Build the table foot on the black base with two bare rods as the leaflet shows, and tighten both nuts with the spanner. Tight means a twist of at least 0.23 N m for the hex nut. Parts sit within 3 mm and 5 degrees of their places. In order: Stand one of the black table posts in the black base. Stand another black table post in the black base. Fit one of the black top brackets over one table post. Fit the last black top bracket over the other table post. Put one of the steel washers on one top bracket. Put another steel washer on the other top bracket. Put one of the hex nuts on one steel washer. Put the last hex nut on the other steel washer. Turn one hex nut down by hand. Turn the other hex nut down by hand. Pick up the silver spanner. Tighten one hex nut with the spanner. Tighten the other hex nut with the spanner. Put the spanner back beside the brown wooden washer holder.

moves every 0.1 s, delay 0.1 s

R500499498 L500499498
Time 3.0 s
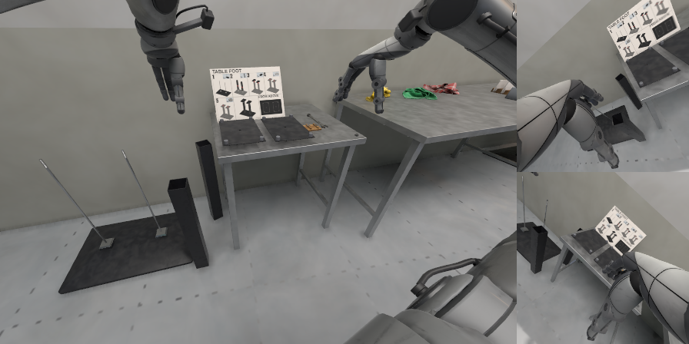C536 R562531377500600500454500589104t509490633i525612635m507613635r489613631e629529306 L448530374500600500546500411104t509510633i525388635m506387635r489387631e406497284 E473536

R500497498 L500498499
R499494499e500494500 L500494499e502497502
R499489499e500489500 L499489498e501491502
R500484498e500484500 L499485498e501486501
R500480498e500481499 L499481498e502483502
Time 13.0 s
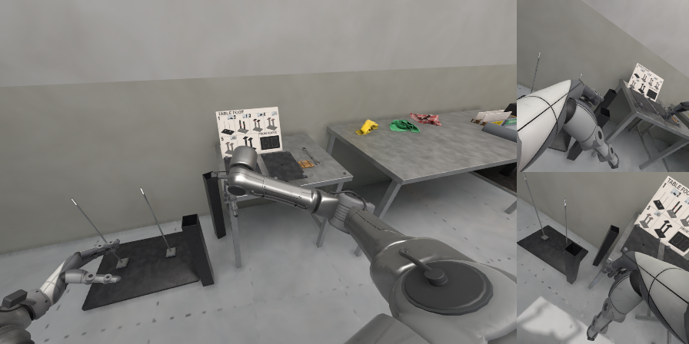C536 R466628374495596473466524591104t509490633i525612635m506613635r489613631e561599343 L393630324576543550555500416104t509510633i525388635m506387635r489387631e368609189 E473536

R434503451512489500500e444498501
R446500454511490500500e452495499
R458499460510492501500e460495498
R468498468508493501500e469496497
R478498476506495501500e478497497
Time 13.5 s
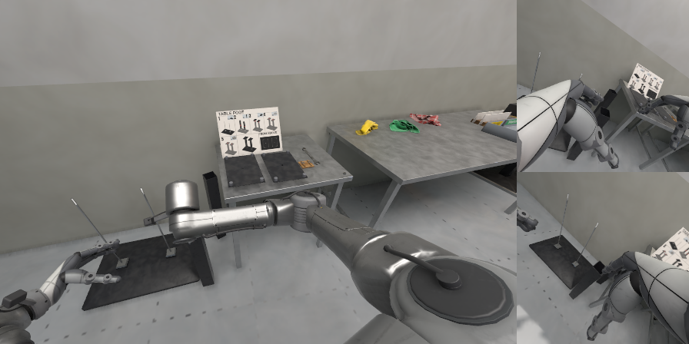C535 R433630350501600494450506586104t509490633i525612635m506613635r489613631e533598343 L393630324576542550555500416104t509510633i525388635m506387635r489387631e368609189 E473536

R488498485503497501500e487497498
R496499493501498501500
hold
hold
hold
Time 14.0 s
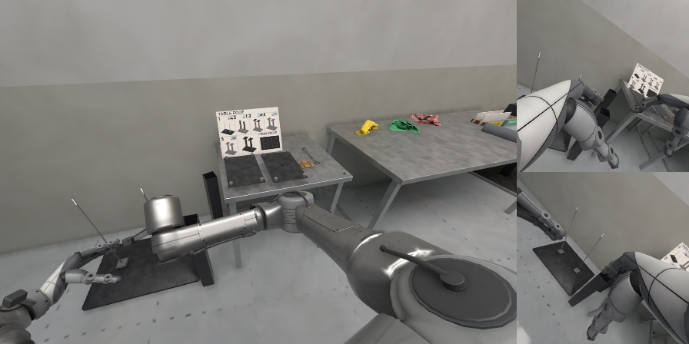C535 R426629344500600500445500584104t509490633i525612635m506613635r489613631e526597343 L393630324576542550555500416104t509510633i525388635m506387635r489387631e368609189 E473536

hold
hold
R502498499
hold
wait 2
B503502498
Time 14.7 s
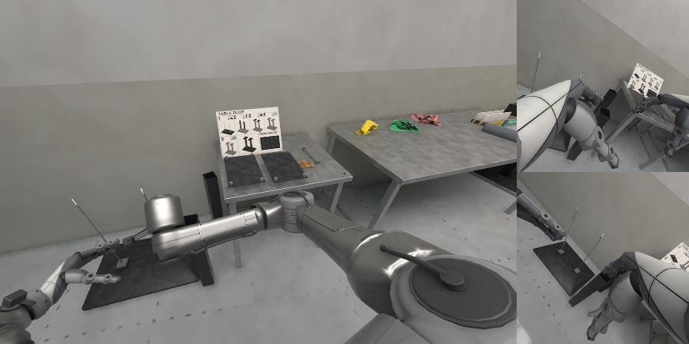C535 R426629343500600500445500584104t509490633i525612635m506613635r489613631e526597343 L393630324576542550555500416104t509510633i525388635m506387635r489387631e368609189 E473536

B511506492
B521511484
B530516477
B538520471
B545523466
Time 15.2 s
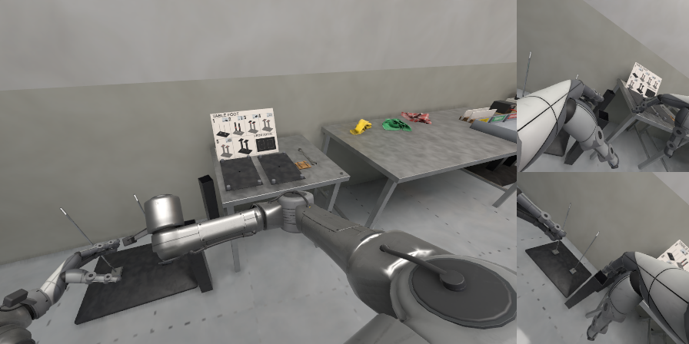C535 R426629344500600500445500584104t509490633i525612635m506613635r489613631e526597342 L393630325576542550555500416104t509510633i525388635m506387635r489387631e370609187 E473536

B550526462
B554528459
B555528458
B555528458
B553527460
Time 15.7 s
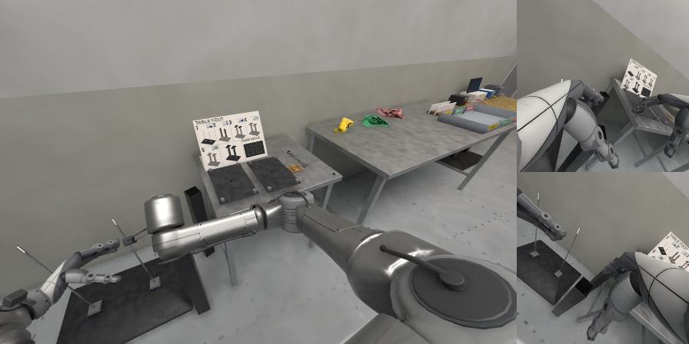C535 R426629344500600500445500584104t509490633i525612635m506613635r489613631e527597341 L393630324576542550555500416104t509510633i525388635m506387635r489387631e372609185 E473536

B549525463
B544522467
B536519472
B527515479
B518510486
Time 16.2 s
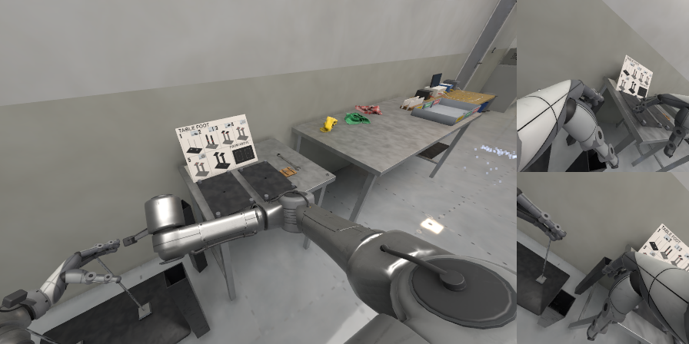C536 R427629343500600500445500584104t509490633i525612635m506613635r489613631e528597341 L394630324576542549555500416104t509510633i525388635m506387635r489387631e371609186 E473536

B509505493
hold
hold
hold
hold
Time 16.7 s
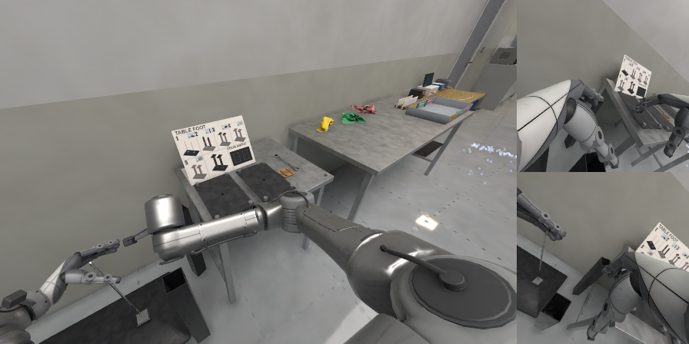C535 R426629343500600500445500584104t509490633i525612635m506613635r489613631e526597343 L393629324576543550555500416104t509510633i525388635m506387635r489387631e368609189 E473536

R496505498 L507516496
R493508495 L515531490
R492510492 L520541487
R491511492 L522545487
R490513492 L522547487
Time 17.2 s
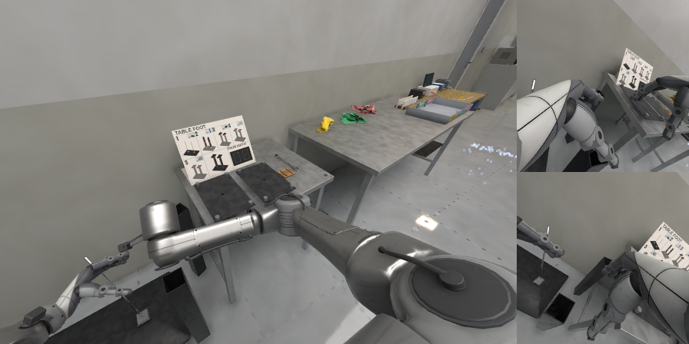C535 R423633341500600500445500584104t509490633i525612635m506613635r489613631e524598341 L399644320576542550555500416104t509510633i525388635m506387635r489387631e374615186 E473536

R490514493 L521547486
R490515493 L520548488500499500500
R491518494 L517548491
R494527495e496509492 L510550498
R496536496500499501500e500512491 L502550506
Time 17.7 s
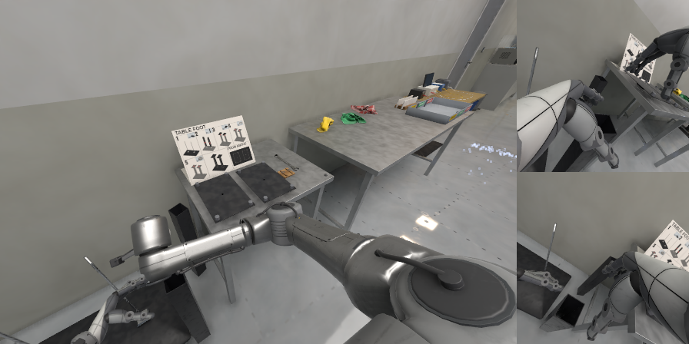C535 R417642338500600500445500584104t509490633i525612635m506613635r489613631e518602337 L409670315576542550555500417104t509510633i525388635m506387635r489387631e385624183 E473536

R499543498e502516489 L495550513499500500500
R501546499e503518487 L490549516
R502547500e502518486 L487547518
R502547500e501517485 L487546518
R502541499e499514487 L490540515
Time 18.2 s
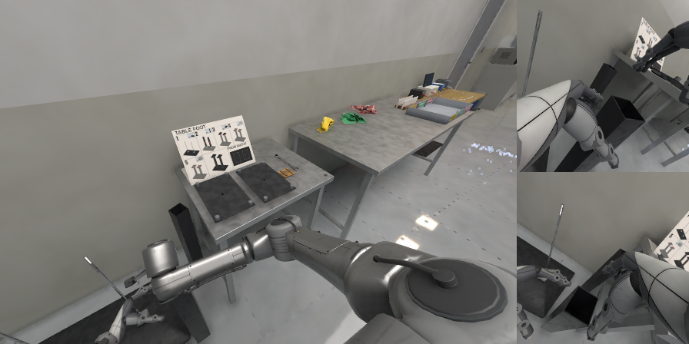C535 R416667337501600500444501583104t509490633i525612635m506613635r489613631e519610330 L405697323576541550555500417104t509510633i525388635m506387635r489387631e377621207 E473536

R502532499 L492531512
R502518499 L496517507
L499505502
hold
hold
